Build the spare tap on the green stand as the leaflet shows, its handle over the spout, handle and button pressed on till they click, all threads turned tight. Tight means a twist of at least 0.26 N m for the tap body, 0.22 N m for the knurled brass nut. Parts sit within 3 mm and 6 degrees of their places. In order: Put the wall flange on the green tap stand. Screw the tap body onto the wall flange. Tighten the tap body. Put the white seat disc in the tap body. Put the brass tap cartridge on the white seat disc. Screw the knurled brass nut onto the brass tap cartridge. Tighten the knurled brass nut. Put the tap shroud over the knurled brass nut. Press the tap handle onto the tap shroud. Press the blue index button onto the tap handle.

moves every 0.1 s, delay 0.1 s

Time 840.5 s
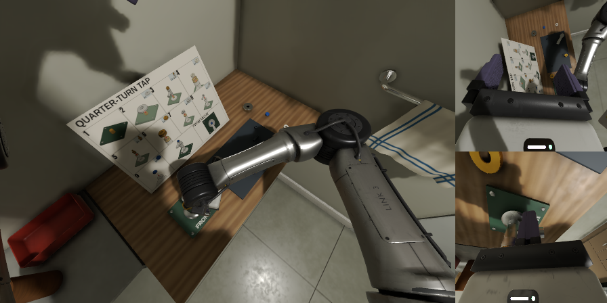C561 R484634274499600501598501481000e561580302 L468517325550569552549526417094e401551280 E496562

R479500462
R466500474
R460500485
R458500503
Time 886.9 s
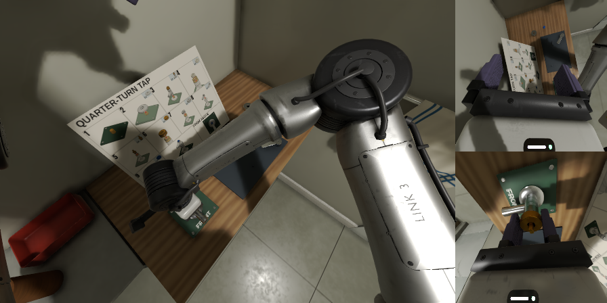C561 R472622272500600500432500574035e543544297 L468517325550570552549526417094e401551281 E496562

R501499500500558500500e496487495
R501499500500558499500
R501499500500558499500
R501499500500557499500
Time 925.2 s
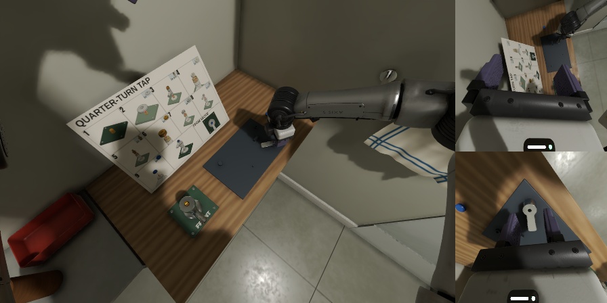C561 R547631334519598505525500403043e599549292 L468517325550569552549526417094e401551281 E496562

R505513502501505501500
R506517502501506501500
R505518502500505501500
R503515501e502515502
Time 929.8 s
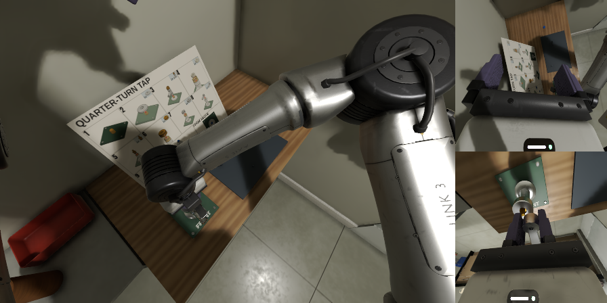C561 R475612275499600502573499568026e548538296 L468517325550570552549526417094e401551280 E496562

R496503497499497500500
hold
hold
hold
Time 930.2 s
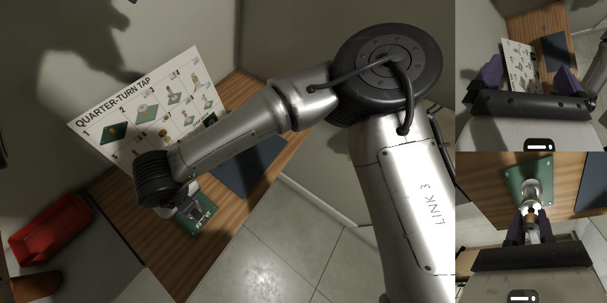C561 R472613272500600500566500575026e545539296 L468517325550569552549526417094e401551280 E496562

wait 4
R500501500
R500503501
R500505501500500499500
R500506500
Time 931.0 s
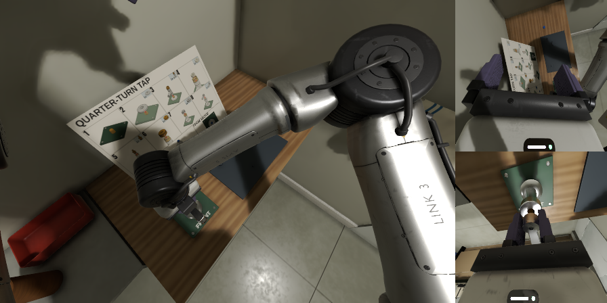C561 R472613272500600500567500575026e545539296 L468517325550569552549526417094e401551281 E496562

R499506500
R500506500
R501506500
R500505500
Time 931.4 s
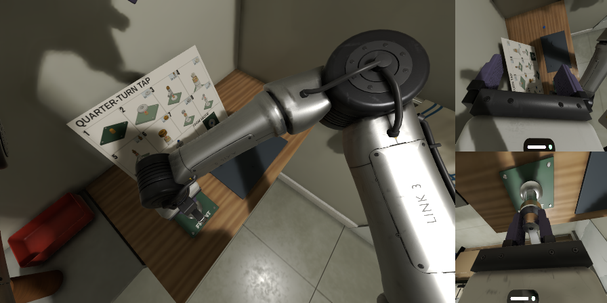C561 R472616273501600500566500575026e544541297 L468517325550570552549526417094e401551281 E496562

R500505500
R500505500
hold
hold
R500504500
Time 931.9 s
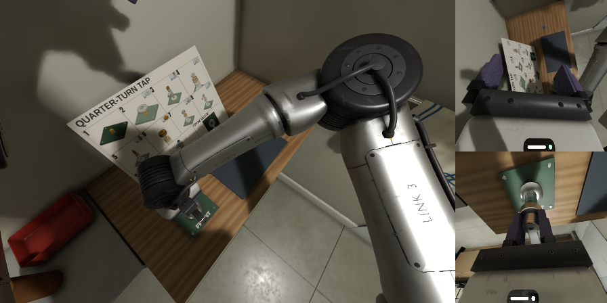C561 R472618273501600500567500575026e544542297 L468517325550569552549526417094e401551280 E496562

R500505500
R500507500
R500509500
hold
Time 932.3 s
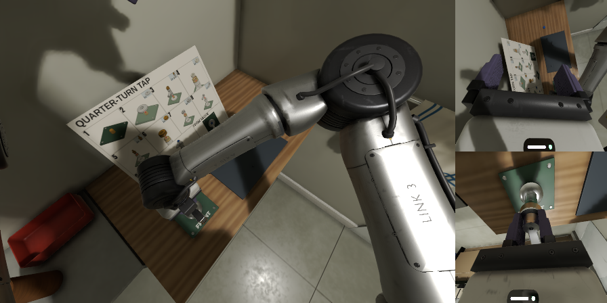C561 R472618273501600500567500575026e543542297 L468517325550569552549526417094e401551280 E496562

R501508500
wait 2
R501504500
R501501500
R501499500
R501498500
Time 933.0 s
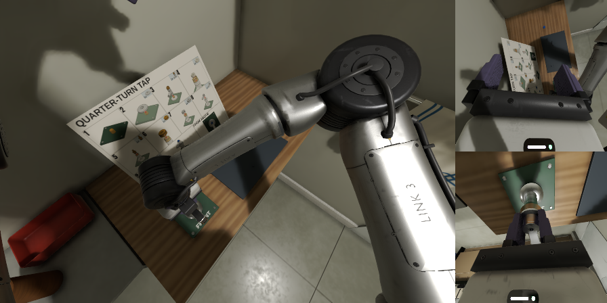C561 R472618273501600500567500575026e544542297 L468517325550570552549526417094e401551280 E496562

R501497500
hold
hold
R501500500
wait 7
R500500500500500500511
hold
hold
hold
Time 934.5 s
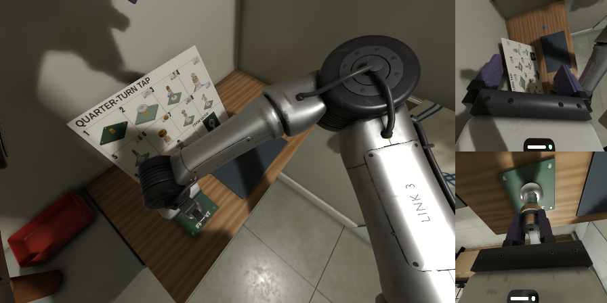C561 R472619273501600499567500575026e544543297 L468517325550569552549526417094e401551281 E496562

hold
hold
R500498500
R500490500
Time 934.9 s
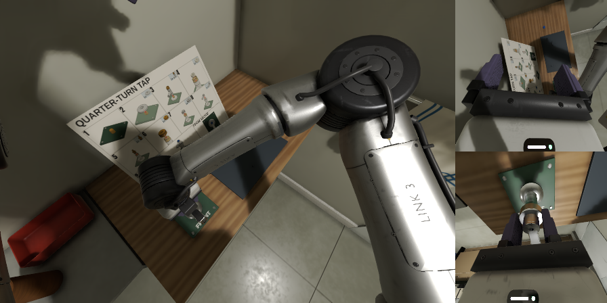C561 R472618273501600500567500575037e543543297 L468517325550569552549526417094e401551281 E496562

R501483502501500500500
R506482510505500502500
R512485519510500505497
R519492530513500506500
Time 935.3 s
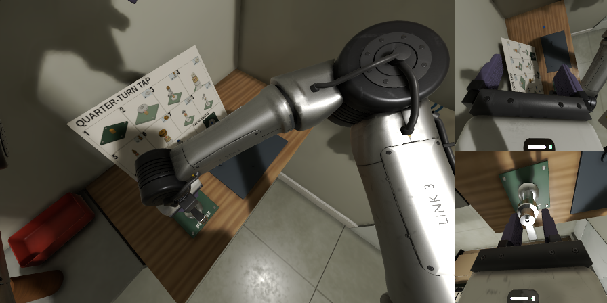C561 R473612276498600505567497575037e546539296 L468517325550570552549526417094e401551281 E496562

R524497538515500507497
R527500542514499507500
R529501543512499505500
R530503543509500504500e538501498
